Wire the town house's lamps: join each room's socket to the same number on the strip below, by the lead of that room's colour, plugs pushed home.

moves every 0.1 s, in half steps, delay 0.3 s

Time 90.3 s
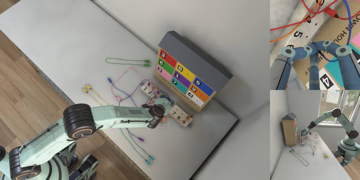C567 R547800363539572558540431560001t500496643i511503645m490504645e453705309

R497508501491500504500
R502510501495500502500
R504510502t500504498
R503514499
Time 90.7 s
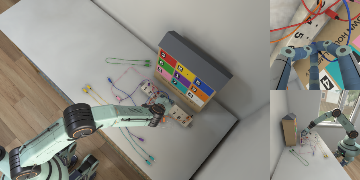C567 R547801363537575555542434562001t500496643i511503645m490504645e453705309

R500514500i476495485
R500508500t500503498
hold
hold
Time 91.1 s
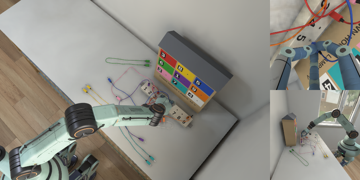C567 R547803363537576554542435563001t500496643i511504645m490504645e454706310

hold
R500508500
R502514501t500503499
R501518503
R503522504t500502499m524494485
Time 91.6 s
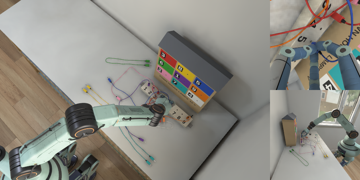C567 R547804363537576554542435563001t500496643i511504645m490504645e455707310

R503520504
Rt500507495i480490487m520490487
R501508503
R501500503
